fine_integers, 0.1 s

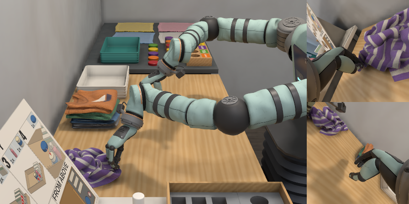R 587 -95 114, 0 0 -100, 100 0 0, 29, tips 12 19 104, 18 60 106, 3 60 105. L 679 179 42, 3 4 -100, -57 -82 -5, 0, tips 14 -42 101, 18 -45 105, 5 -43 103. Base. Camera 573 1171 662, 0 -92 -40, -100 0 0
58671,-9526,11386,-22217,-22176,-43,2871,1247,1864,10432,1792,5986,10560,338,6003,10539,67863,17890,4199,-29495,9207,-234,0,1412,-4231,10113,1795,-4516,10527,487,-4264,10347,0,0,0

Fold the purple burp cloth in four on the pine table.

58848,-9381,11110,-22496,-21876,-38,3051,1247,1764,10432,1792,6086,10560,338,6103,10539,67634,17874,4416,-29098,10571,-208,0,1767,-6530,8662,1612,-2258,9293,433,-3499,9926,5,4,-1
